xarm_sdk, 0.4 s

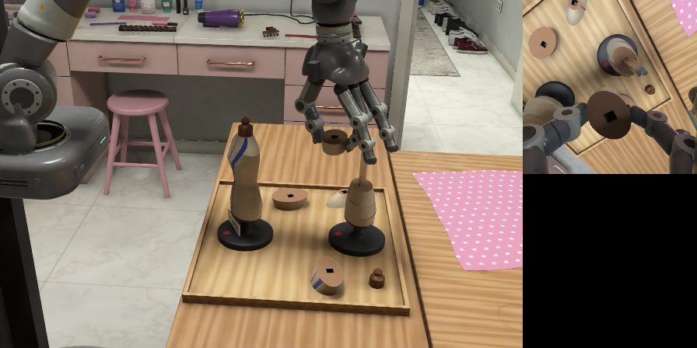R 642 -22 243, 7 -3 -100, 81 -58 7, 43, tips 0 -35 175, 30 100 174, 0 31 178, -30 95 176. Camera 615 -1106 722, -9 88 -46, 99 10 1
arm.set_servo_cartesian([641.9, -21.9, 243.4, 175.8, -1.0, 54.8])
arm.set_gripper_position(238)
arm.move_thumb(0.0, -34.5, 175.5)
arm.move_index(30.3, 99.8, 174.4)
arm.move_middle(0.0, 31.5, 177.5)
arm.move_ring(-30.3, 94.7, 176.1)

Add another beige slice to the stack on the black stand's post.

arm.set_servo_cartesian([689.6, -4.3, 286.9, 176.0, 0.0, 62.4])
arm.set_gripper_position(157)
arm.move_thumb(0.0, -20.5, 172.3)
arm.move_index(30.3, 97.3, 175.7)
arm.move_middle(0.0, 9.5, 170.6)
arm.move_ring(-30.3, 94.5, 176.2)
